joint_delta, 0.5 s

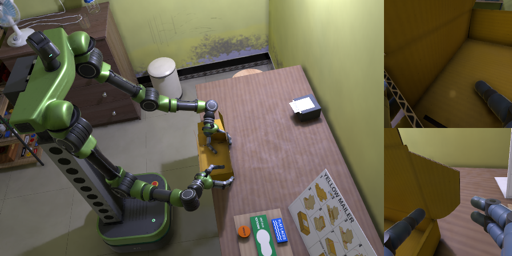R joints 24 13 91 77 -92 25, 667 -255 916, 87 39 -31, 41 -91 0, 63, tips 0 -41 146, 12 40 147, -12 40 147. L joints -1 30 44 67 -97 -8, 659 1 778, 45 -81 -38, -89 -45 -9, 76, tips 0 47 146, 12 -46 147, -12 -46 146. Torso joints 559. Base. Camera 704 -1132 2339, -10 63 -77, 99 -4 -16

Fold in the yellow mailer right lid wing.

R470534450504483481500t500500500i500500500m500500500 L494487511479521496505t500506500i500501500m500500500 T499 B500500500
